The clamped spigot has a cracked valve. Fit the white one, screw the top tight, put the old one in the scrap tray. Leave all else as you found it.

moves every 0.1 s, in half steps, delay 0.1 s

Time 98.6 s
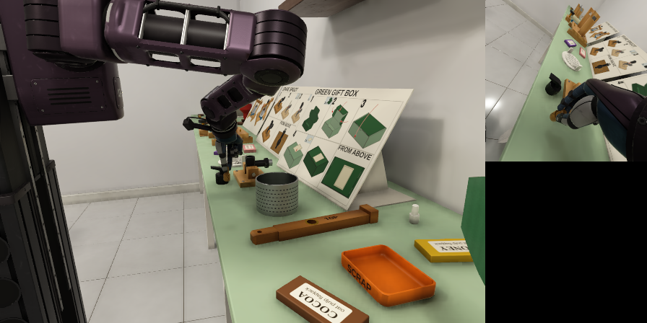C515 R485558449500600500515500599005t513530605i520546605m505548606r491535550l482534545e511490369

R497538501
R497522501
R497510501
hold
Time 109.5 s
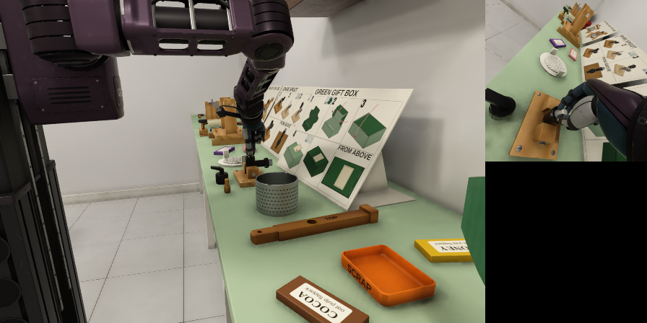C515 R502553474500600500512500599006t512529604i520547605m505549606r492535549l482534545e509480391

R496478499500500500500t500489500i501512500m500512500r500500501l500500501
R492464499500504500500t501482500i500520500m500519499r500498503l500499503e500466496
R477460497500506500500t501486500i500516500m500515499e500468494
R454468492500506500500m500508500r500499503l500499503
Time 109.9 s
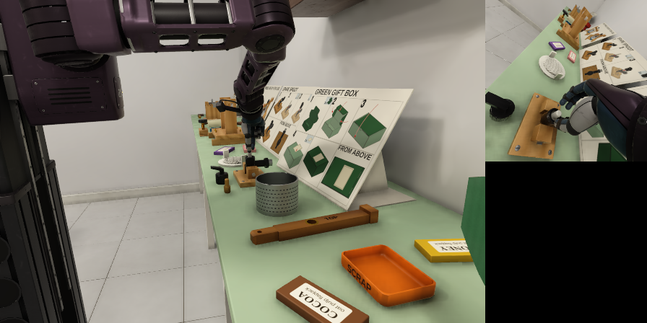C515 R502548474500600500512500599033t512517605i521561605m505563605r492534551l482533547e509476391

R424484485
R403498479r500500502
R405504480r500500502l501500501
R422506484
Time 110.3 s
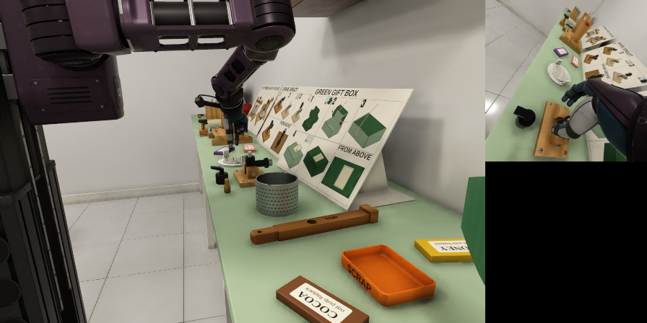C515 R487545470500600500515500599043t513511604i520567605m505567606r492534554l482532549e509476390

R455512493e497512514
R484516502r500500501l500500501
R500514506
hold
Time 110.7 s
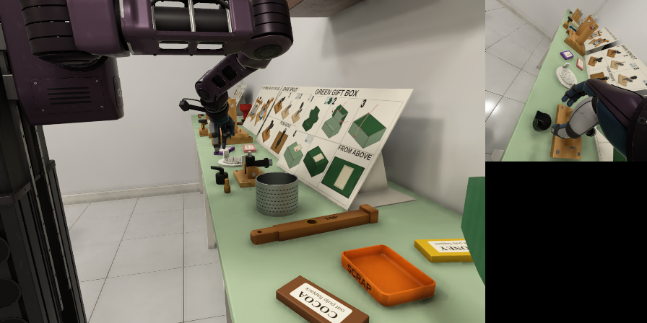C515 R480548469500600500515500599043t513511604i520567605m505567606r492534555l482532550e509479391

hold
hold
R498518499
R497538501
R497558501
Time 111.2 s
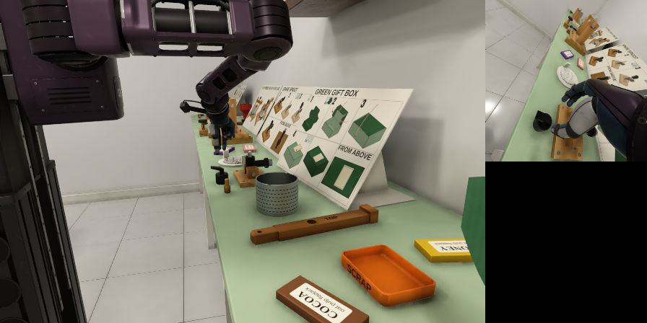C515 R480549469500600500514500599043t513511604i520567605m505567606r492534555l482532550e509481392

R499564502
R498568499
R497562501
R497548501
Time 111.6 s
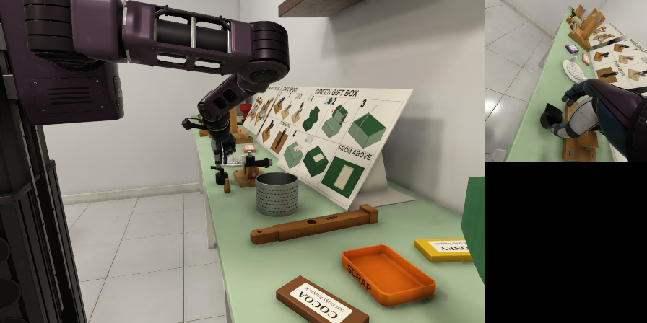C515 R480561469500600500514500599043t513511604i520567605m505567606r492534555l482532550e508491392

R497534501
R498518499
hold
hold
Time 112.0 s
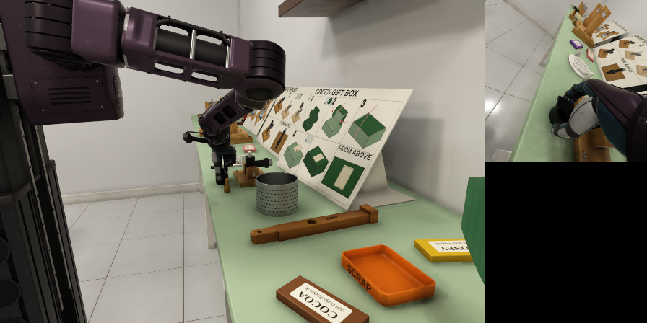C515 R480569469500600500514500599043t513511604i520567605m505567606r492534555l482532550e507497392

R499500502
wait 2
Rt500505500i500495500m500494499
hold
Rt500505500m500495500
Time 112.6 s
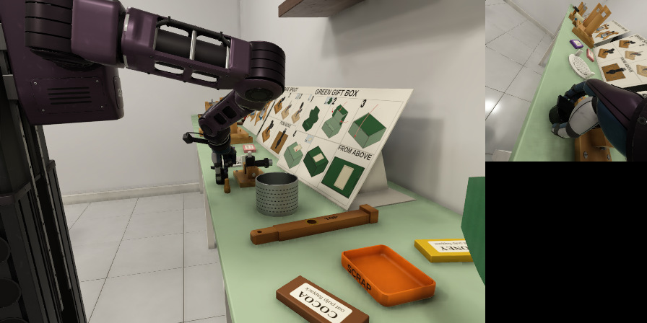C515 R480569470500600500514500599039t513513604i520565605m505564605r492534555l482532550e507498392

Rt500504500i500496500m500496500
Rt500504500i500496500m500496500
Rt500499500i500496500m500498500
Ri500496500m501500500
